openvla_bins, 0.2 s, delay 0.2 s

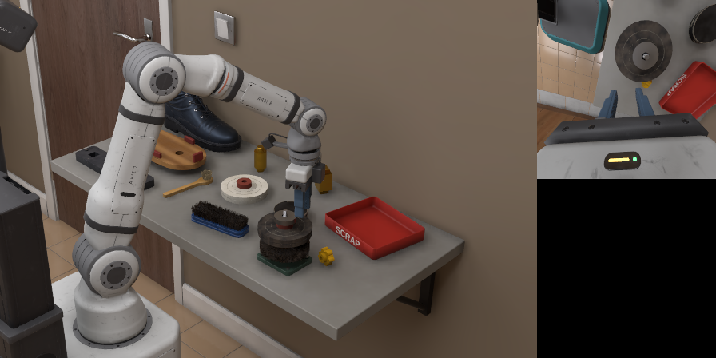R 77 64 1925, -1 88 48, 36 -44 82, 32. Base. Camera 1169, 1 -88 -48

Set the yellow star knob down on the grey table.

137 129 135 122 167 140 91 128 128 128
